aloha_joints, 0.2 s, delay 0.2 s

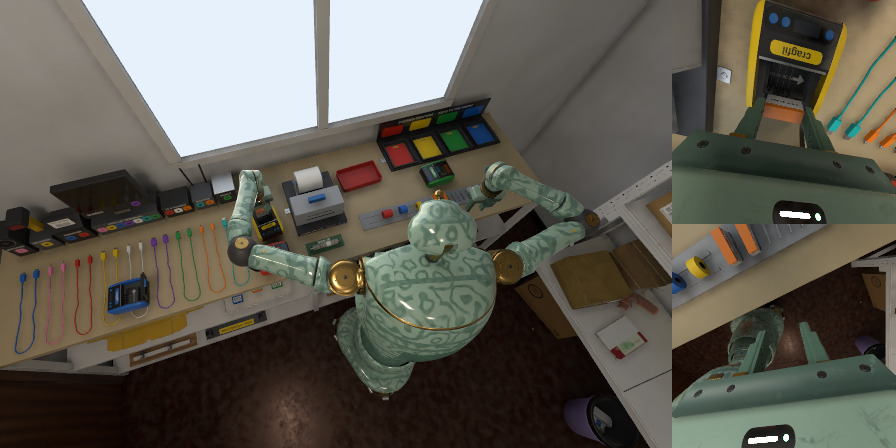R joints 121 73 -94 132 145 -120 99, 374 -299 998, 0 0 -100, 4 -100 0, 44. L joints 118 76 -115 84 -115 97 -2, 477 535 890, -1 0 -100, -36 93 0, 51. Torso joints 249. Base. Camera -188 318 2043, 45 -7 -89, -8 -100 3
[2.054, 1.330, -2.013, 1.462, -2.000, 1.701, -0.035, 0.47, 2.109, 1.270, -1.637, 2.305, 2.532, -2.097, 1.726, 0.40, 0.249, 0.000, 0.000, 0.000]

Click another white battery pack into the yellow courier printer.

[1.954, 1.315, -2.008, 1.438, -1.946, 1.571, 0.009, 0.36, 2.107, 1.259, -1.639, 2.297, 2.531, -2.096, 1.729, 0.40, 0.249, 0.000, 0.000, 0.000]
